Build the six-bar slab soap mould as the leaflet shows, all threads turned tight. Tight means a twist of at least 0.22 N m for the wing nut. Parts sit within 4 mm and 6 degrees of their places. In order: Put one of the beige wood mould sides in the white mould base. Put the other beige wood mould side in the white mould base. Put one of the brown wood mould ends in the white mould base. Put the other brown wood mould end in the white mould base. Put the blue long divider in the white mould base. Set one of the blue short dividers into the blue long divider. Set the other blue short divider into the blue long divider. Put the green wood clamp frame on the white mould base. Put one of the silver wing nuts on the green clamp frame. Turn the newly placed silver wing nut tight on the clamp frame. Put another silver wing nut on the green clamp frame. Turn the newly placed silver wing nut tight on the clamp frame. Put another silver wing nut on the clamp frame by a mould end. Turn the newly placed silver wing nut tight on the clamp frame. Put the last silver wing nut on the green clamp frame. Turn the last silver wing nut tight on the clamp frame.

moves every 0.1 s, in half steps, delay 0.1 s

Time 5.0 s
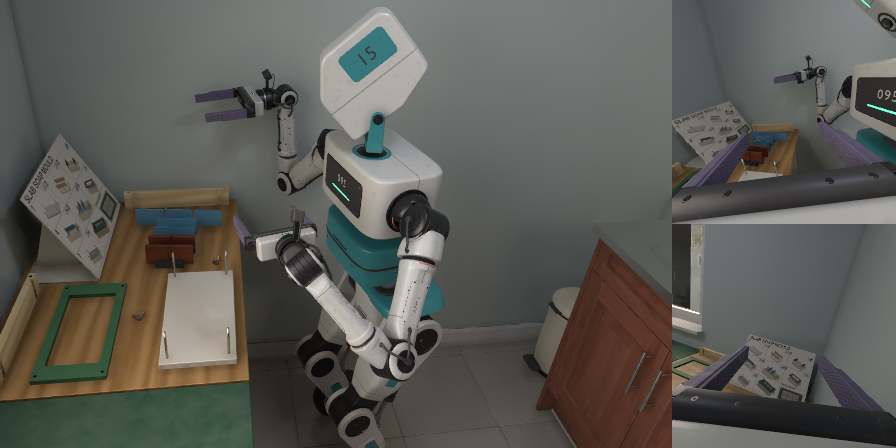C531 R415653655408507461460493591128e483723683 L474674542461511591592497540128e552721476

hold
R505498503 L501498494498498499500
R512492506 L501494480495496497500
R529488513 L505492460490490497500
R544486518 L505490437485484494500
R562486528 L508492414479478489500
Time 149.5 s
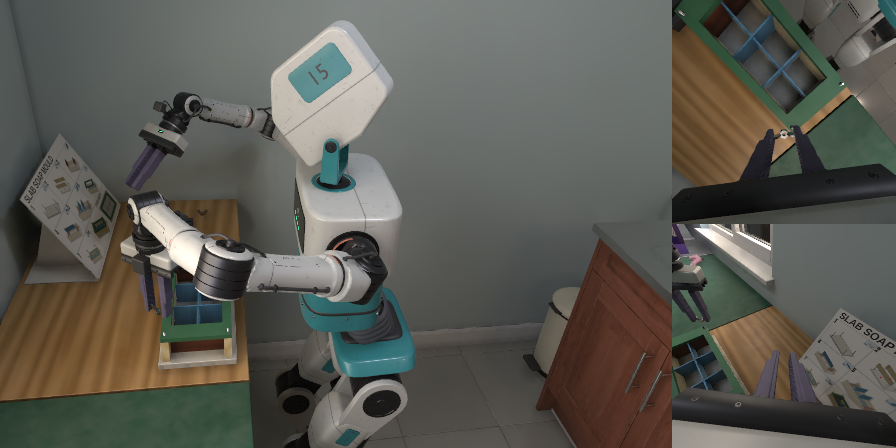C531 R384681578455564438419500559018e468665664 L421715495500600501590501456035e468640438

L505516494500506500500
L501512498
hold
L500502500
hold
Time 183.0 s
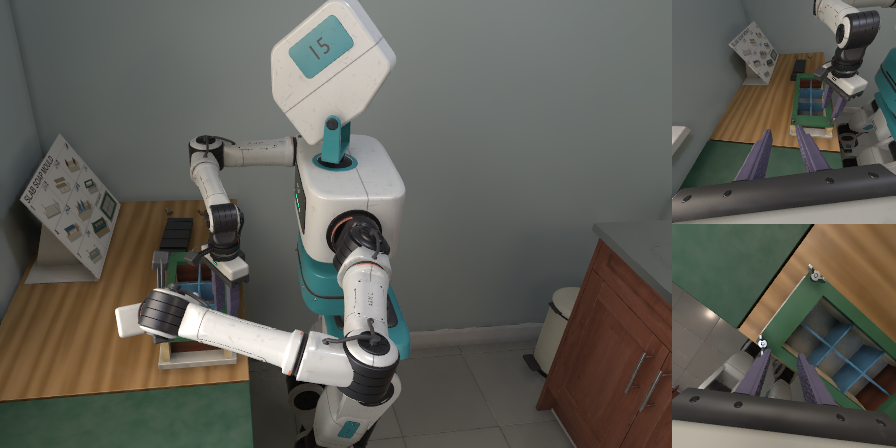C531 R456726510500600500434500575048e433656581 L431681455469564570592500540044e526651401

hold
hold
hold
R506500483501492498500
R507500470501482498500
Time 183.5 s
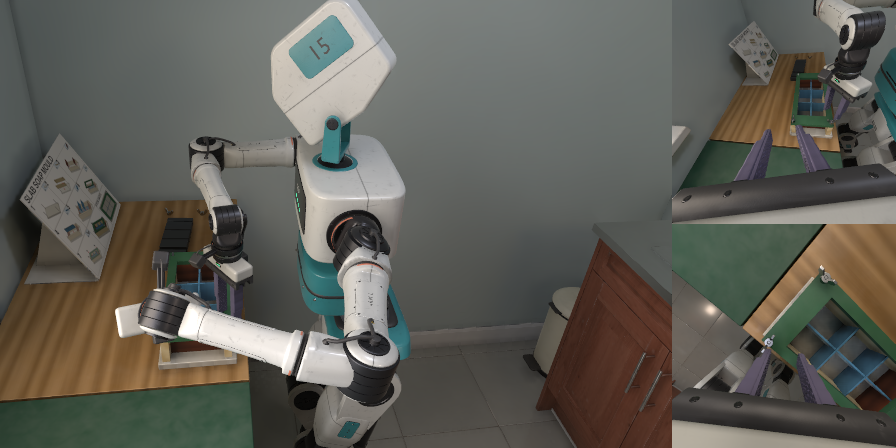C531 R457726508500600501431499573047e434656580 L431681455469564570592501540044e526651401

R499500463500478500500
R484500465497480501500
R477500466498480499500
R473500466498480499500
R471500474499480502500
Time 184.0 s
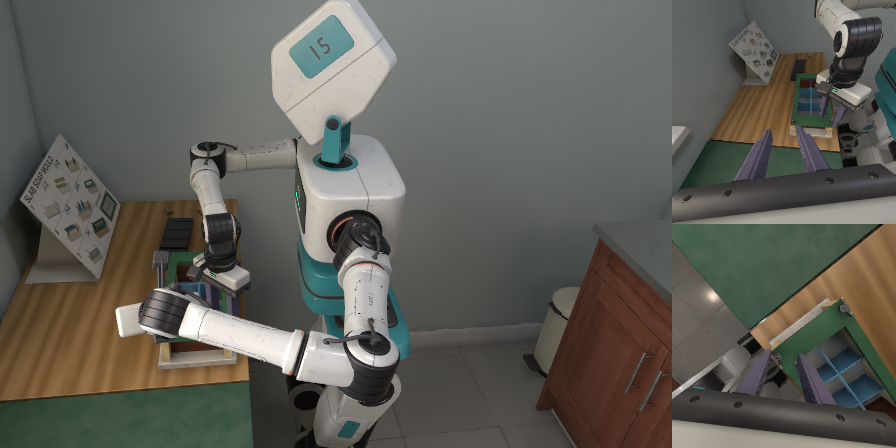C531 R454726499501600501418500558048e436656572 L431681455469564570592501540044e526651401

R469500486499480502500
R464500500499480502500
R466500509499480502500
R475500518500480500500
R487500525500480500500
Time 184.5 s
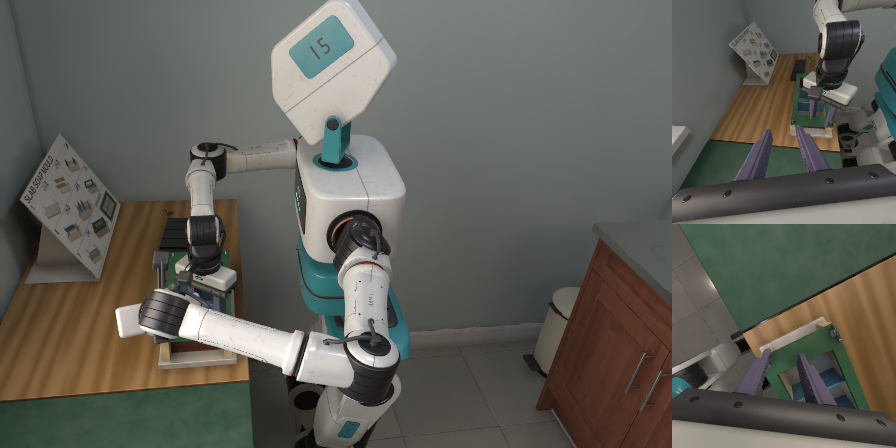C531 R446726498500600501409500541048e436656571 L431681455469564570592501540044e526651401

R501500530500480500500
R508500529500480500500
R511500531502480501500
R516500526500478500500
R522500514501478498500
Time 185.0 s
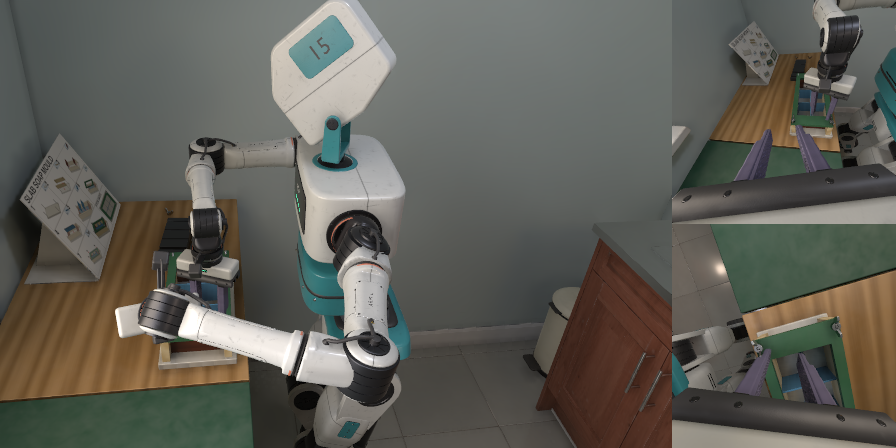C531 R447726505499600500403499523048e434656578 L431681455469564570592500540044e526651401

R530500499501480498500
R532500490501480498500
R530500482500478500500
R522500471500478500500
R509500462500480500500
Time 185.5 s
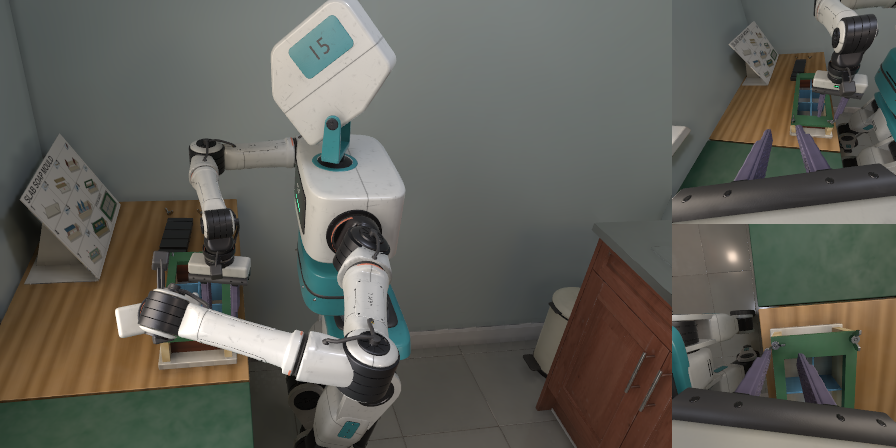C531 R454726503500600500400500503048e434656577 L431681455469564570592500540044e526651401

R504500457500480500500
R502500456500480500500
R493500461498480499500
R482500470498480499500
R473500479498480499500
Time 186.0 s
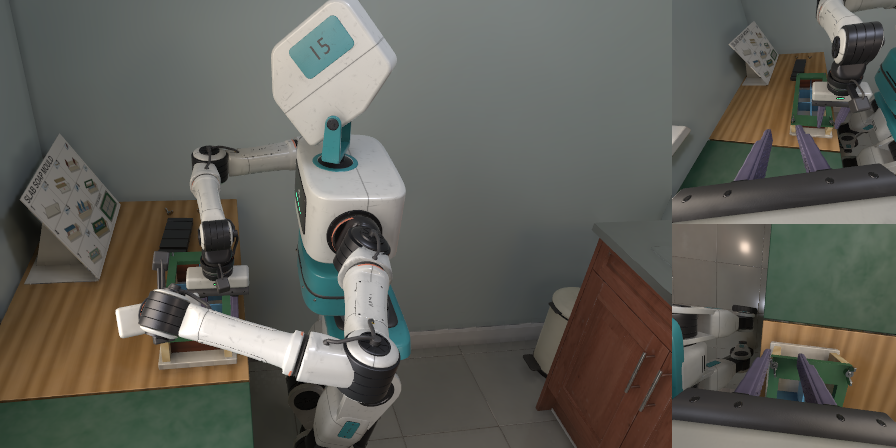C531 R454726493500600501401501483048e438656567 L431681455469564570592501540044e526651401

R469500486499480502500
R469500500499480502500
R475500514499480502500
R481500524499480502500
R485500528499480502500
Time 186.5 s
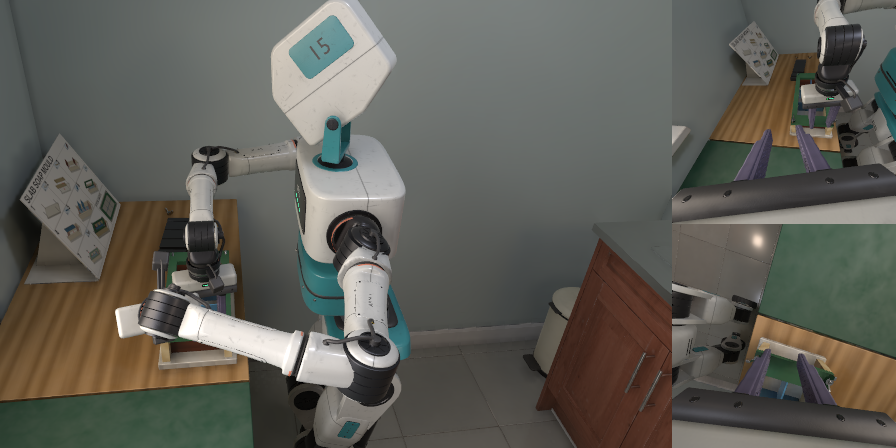C531 R448726492500600501406501466048e438656566 L431681455469564570592501540044e526651401

R489500530500480500500
R499500529500480500500
R512500524500480500500
R524500519503478499500
R531500509503478499500
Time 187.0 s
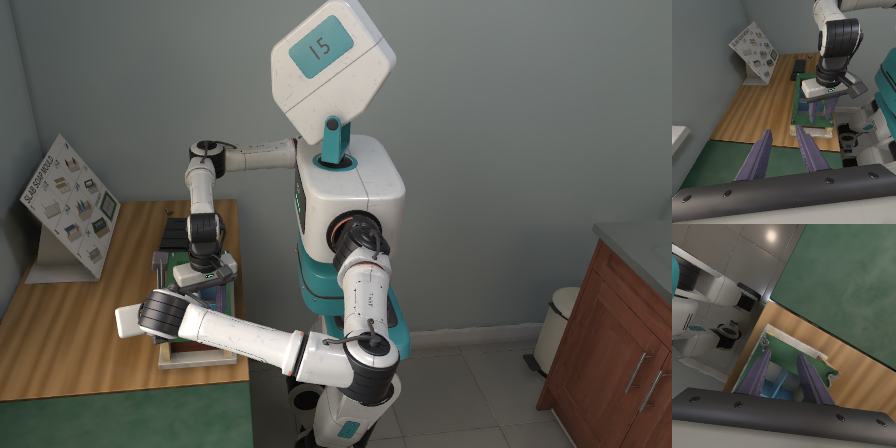C531 R447726499500600499415499448047e435656574 L431681455469564570592500540044e526651401

R535500502503480499500
R535502489501488498500
R531502480500490500500
R528502490500458500500
R523502503501426498500
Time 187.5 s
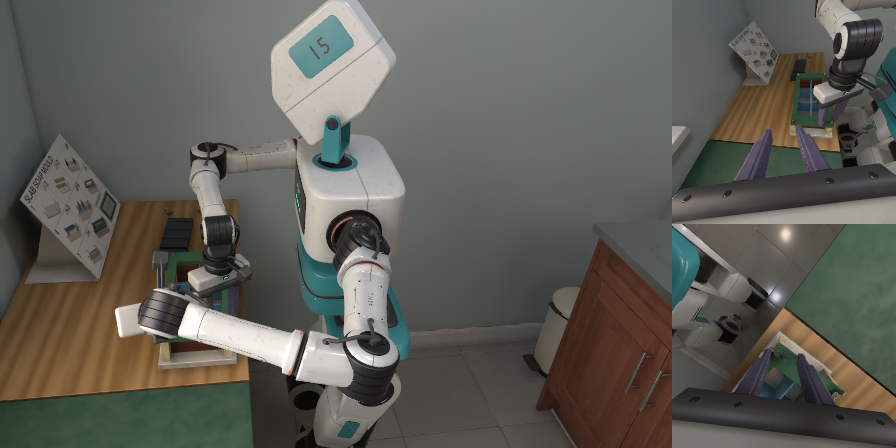C531 R454726498499600501423500437048e436656571 L431681455469564570592500540044e526651401

R512502508501446498500
R503502504498480499500
hold
hold
R500500500500502500460
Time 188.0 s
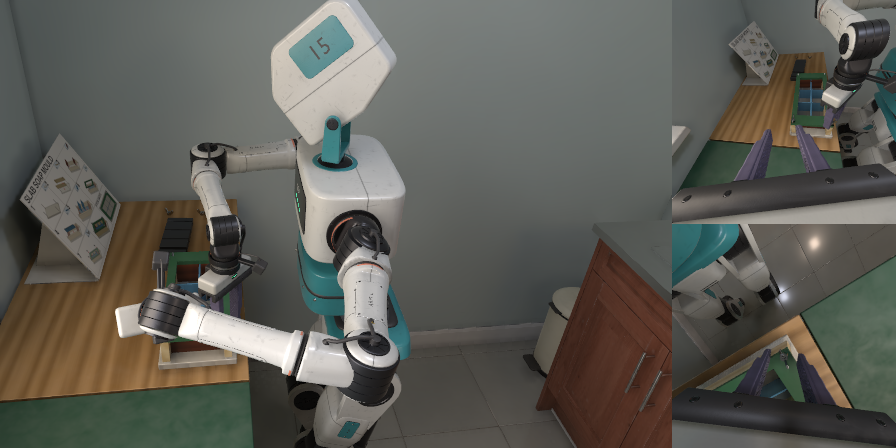C531 R457727499500600500451500413048e436656571 L431681455469564570592501540044e526651401

R500500500500502500460
R500500500500500500460
hold
R500500500500500500466
hold
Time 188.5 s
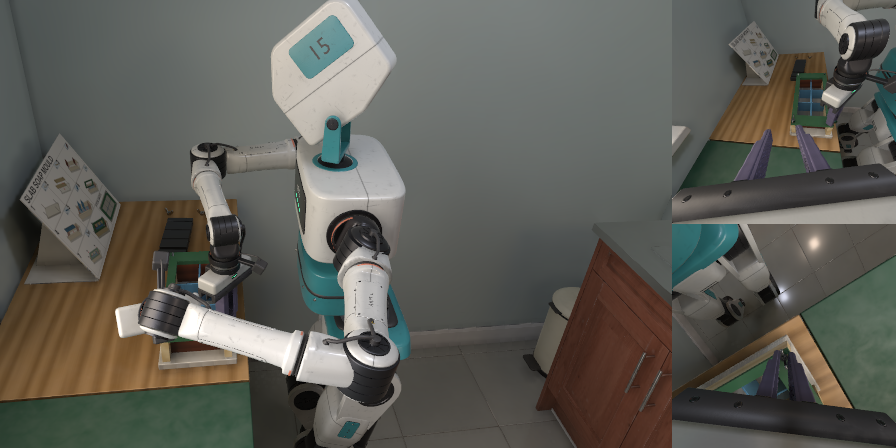C531 R458727499500600500450500413014e436656571 L431681455469564570592501540044e526651401

R498500499500508500500
R498500499500542500500
R498500499500580500500
R498500499502598501500
R498498499502600501500
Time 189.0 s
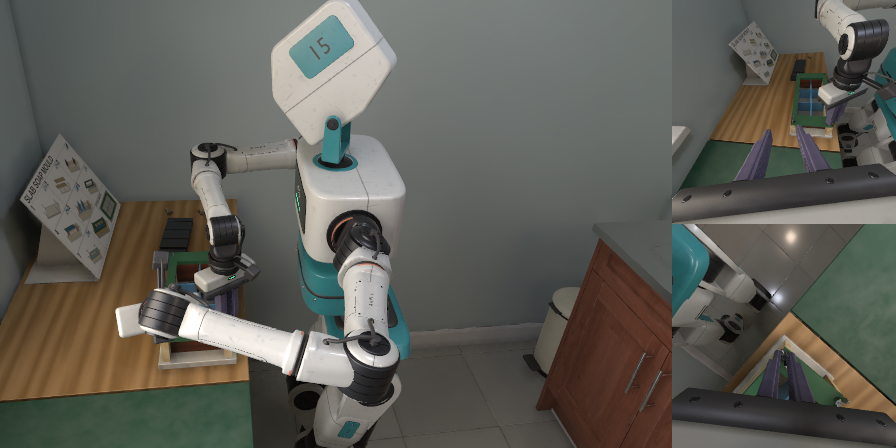C531 R458727499501600500420501440013e436656571 L431681455469564570592501540044e526651401

R498498499499600502500
R498498499499602502500
R498498499499602502500
R498498499499602502500e500504500
R498498499499602502500
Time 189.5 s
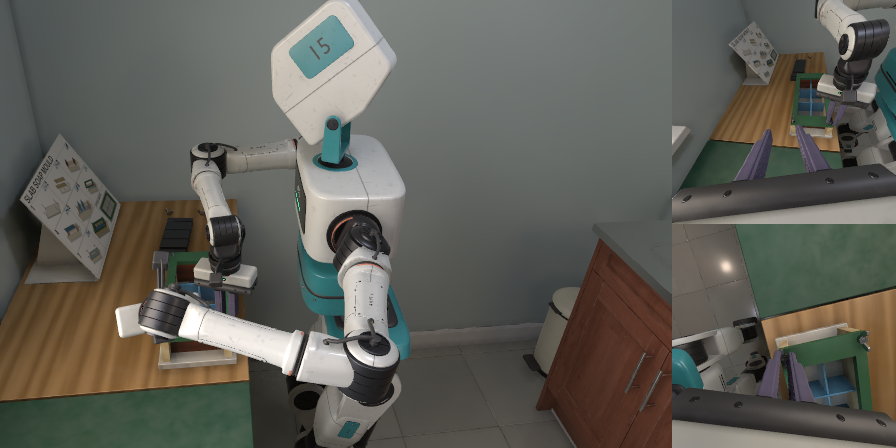C531 R458727499501600501402500520013e436656571 L431681455469564570592501540044e526651401

R498498499499596502500
R498498499500562500500
hold
hold
hold
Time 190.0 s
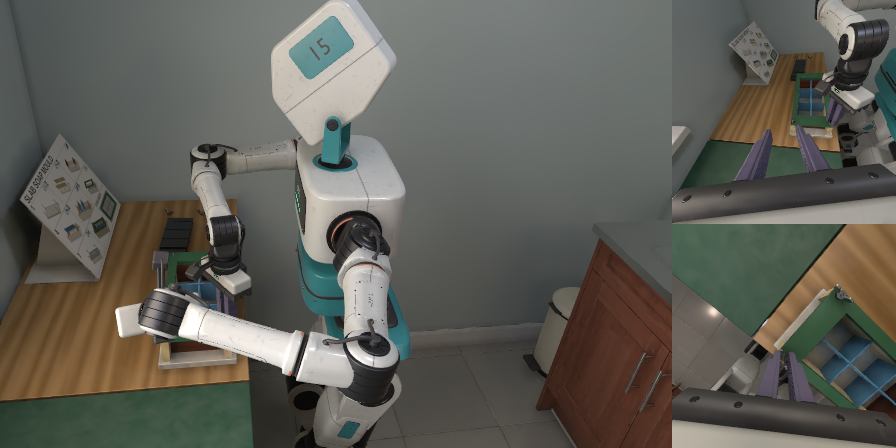C531 R458727499501600500433500574014e436657571 L431681455469564570592501540044e526652401

R498498499501504503530
hold
hold
hold
hold
hold
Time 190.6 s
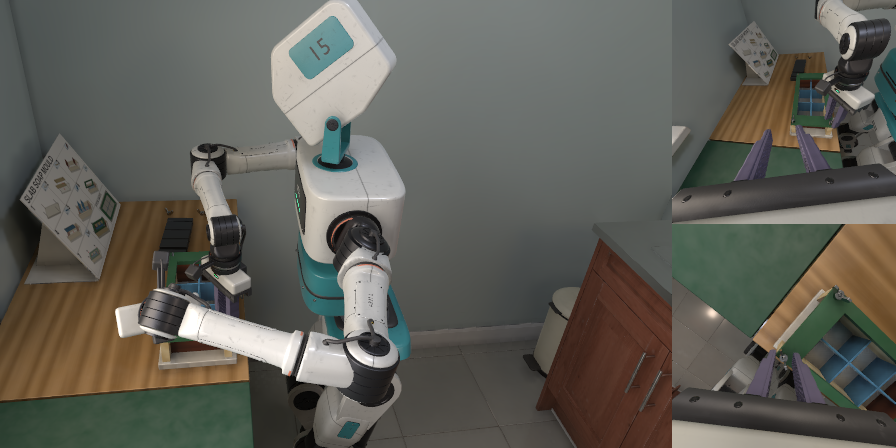C531 R457727499500600500434500575041e436657571 L431681455469564570592501540044e526652401

hold
hold
R500494500
R499484502
R496470507
R494460517500498500508
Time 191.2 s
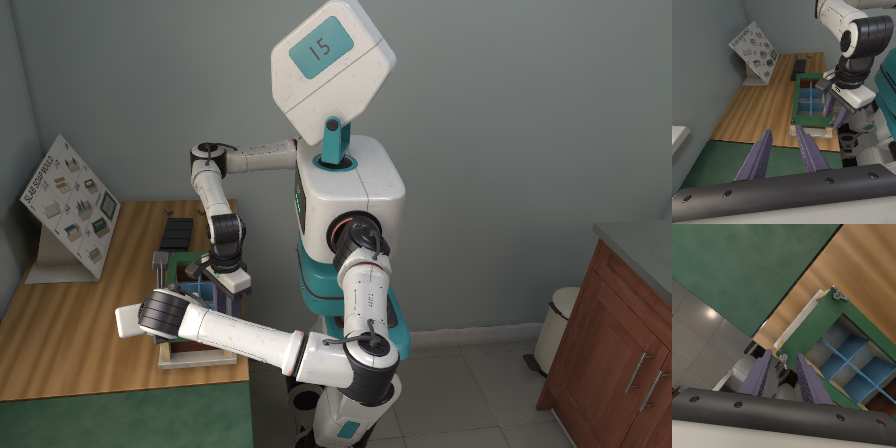C531 R457725499499600500434499575044e436656571 L431681455469564570592500540044e526652401

R488458537500494500500
R483462559500490500500
R476472582501488498500
R472482598501486498500
R470490606501486498500
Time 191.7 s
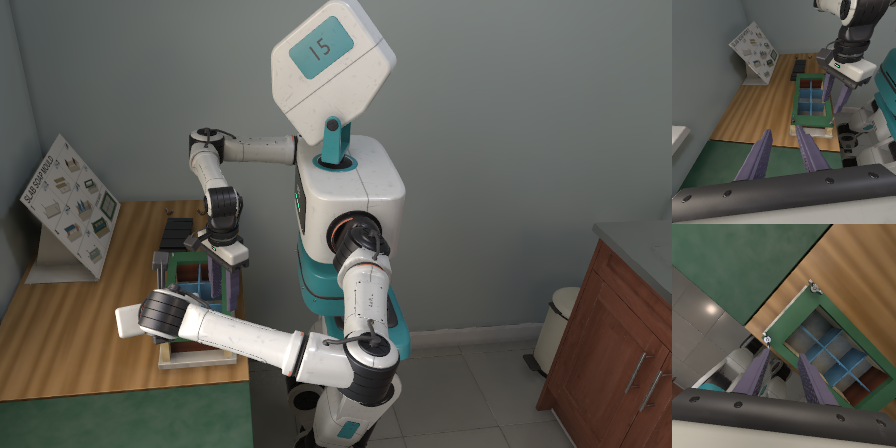C531 R453715512499600500429500571052e433651584 L431681455469564570592501540044e526652401

R468496610502484501500
R468498610502484501500
R468500610501484498500
R467502611501484498500
R467502611503484499500
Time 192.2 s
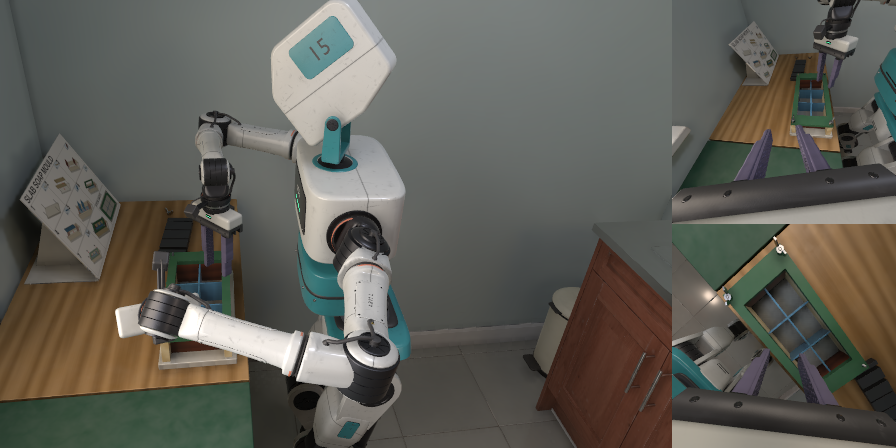C531 R445713541499600499420500560052e433652616 L431681455469564570592500540044e526652401

R468502610503484499500
R470504611503486499500
R470506611502486501500
R468506610502484501500
R468508610503484499500
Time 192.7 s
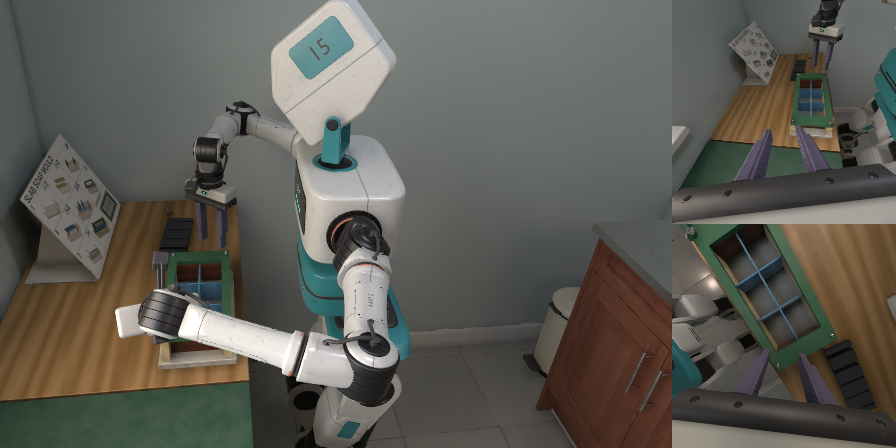C531 R436714571500600499412500547052e448655646 L431681455469564570592500540044e526652401

R468510610503484499500
R466510609502484501500e574500561
R466510609502484501500e573496551
R468512610502484501500
R469516608500484500500
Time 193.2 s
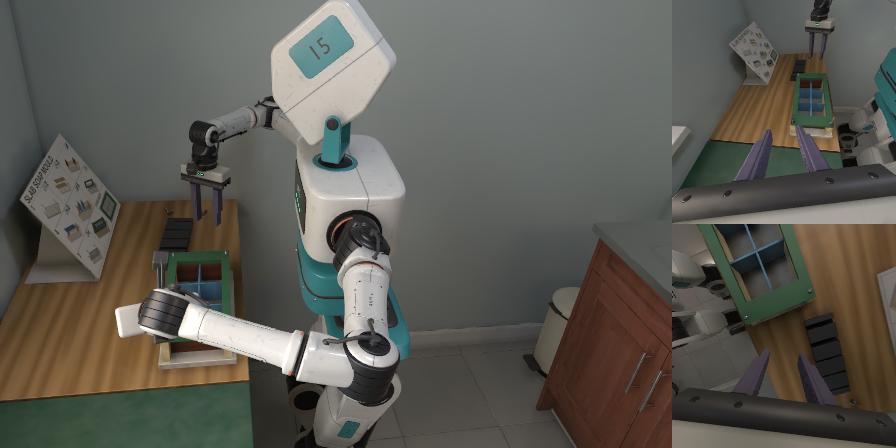C531 R427717601500600500406500533052e468656664 L431681455469564570592501540044e526651401

R469518608500484500500
R469520608502484501500
R469522608502484501500
R468524605502484501500
R471530600502486501500
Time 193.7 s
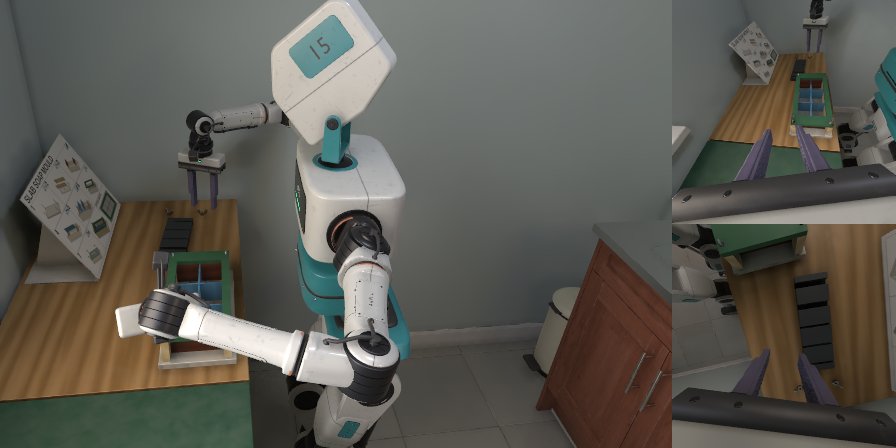C531 R419722631500600499402500519052e482656671 L431681455469564570592500540044e526651401

R472534594502486501500
R474536586502486501500
R477538576502488501500
R482536561502490501500
R487530547502492501500
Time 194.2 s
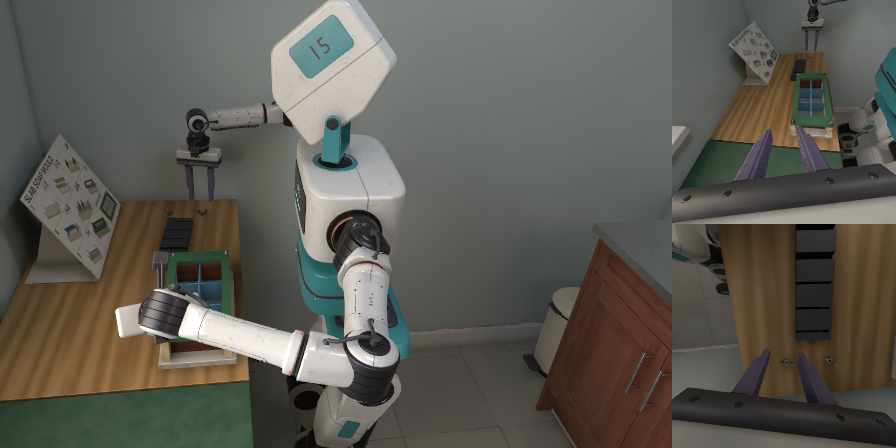C531 R411731656500600499400501507052e484657671 L431681455469564570592501540044e526651401

R490520533502494501500
R492514520502496501500
R495508509
hold
hold
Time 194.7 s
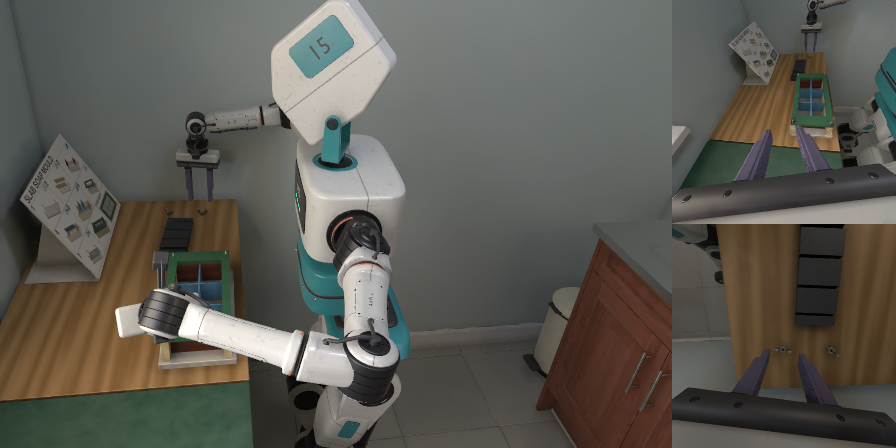C531 R409737664500600500400500501052e483658671 L431681455469564570592501540044e526651401

hold
R500508500
R502520501
R504536500
R504546500
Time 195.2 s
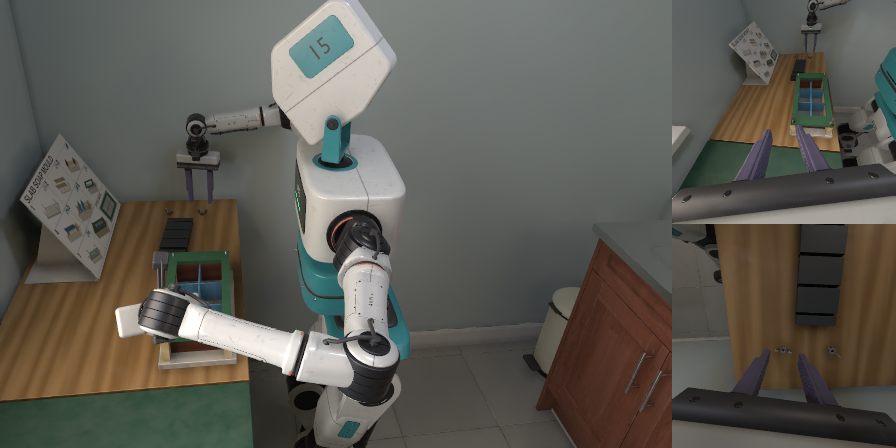C531 R409739664500600500400500502052e483659671 L431681455469564570592501540044e526651401

R503544499
R500536500
R500524500
R500514500
hold
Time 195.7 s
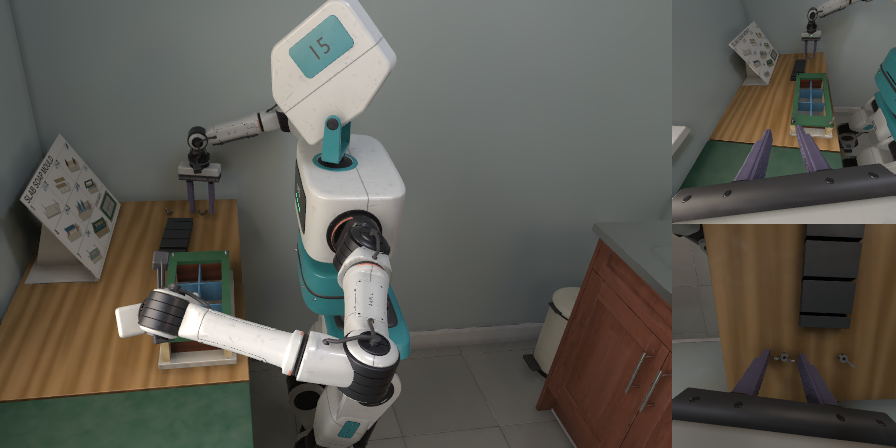C531 R410749664500600500400500502052e482661670 L431681455469564570592501540044e526651401

hold
hold
R500500500500500500460
R500500500500500500460
R500500500500500500460
R500500500500500500460
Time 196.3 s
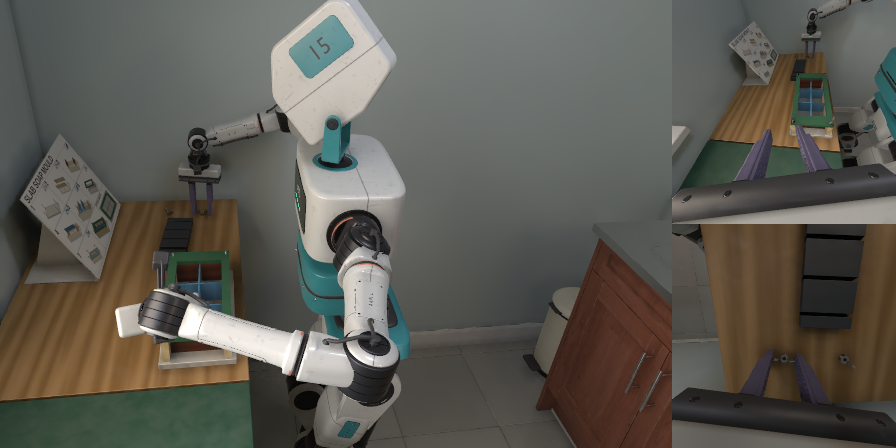C531 R410750664500600500400500502040e481661670 L431681455469564570592501540044e526651401

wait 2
R500496500
R500490500
R501476498
R502462496
R506444489500498500500
